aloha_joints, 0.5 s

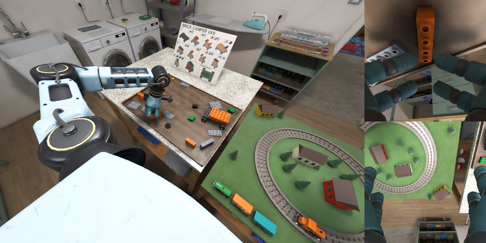R joints 131 6 -120 28 -50 116 111, 545 -165 1301, 0 0 -100, 0 100 0, 112, tips 19 -66 131, 19 66 131, -19 66 131, -19 -66 131. L joints 84 87 -98 113 -99 100 -98, 319 450 921, -32 22 -92, -56 -83 0, 18, tips 19 17 109, 19 -17 109, -19 -17 109, -19 17 109. Torso joints 715. Base. Head 40 53. Camera 110 50 1407, 46 39 -80, 64 -76 0
[1.463, 1.522, -1.706, 1.976, -1.726, 1.746, -1.703, 0.16, 0.019, 0.017, 0.109, 0.019, -0.017, 0.109, -0.019, -0.017, 0.109, -0.019, 0.017, 0.109, 2.293, 0.102, -2.089, 0.490, -0.864, 2.017, 1.930, 1.00, 0.019, -0.066, 0.131, 0.019, 0.066, 0.131, -0.019, 0.066, 0.131, -0.019, -0.066, 0.131, 0.715, 0.000, 0.000, 0.000, 0.700, 0.919]

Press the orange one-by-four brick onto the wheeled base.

[1.431, 1.508, -1.724, 1.958, -1.740, 1.698, -1.688, 0.16, 0.019, 0.017, 0.109, 0.019, -0.017, 0.109, -0.019, -0.017, 0.109, -0.019, 0.017, 0.109, 2.293, 0.102, -2.089, 0.489, -0.864, 2.017, 1.930, 1.00, 0.019, -0.066, 0.131, 0.019, 0.066, 0.131, -0.019, 0.066, 0.131, -0.019, -0.066, 0.131, 0.715, 0.000, 0.000, 0.000, 0.700, 0.918]
